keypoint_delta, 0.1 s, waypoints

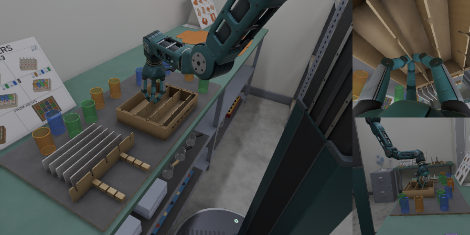R -70 503 777, -3 98 -18, 5 -18 -98, 2, tips 0 -8 152, 11 6 153, -7 4 153. Base. Camera 569, 3 61 79, 100 -5 0

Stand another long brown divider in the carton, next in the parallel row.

R500497500500501505500499496t500498499i501501499m500501500
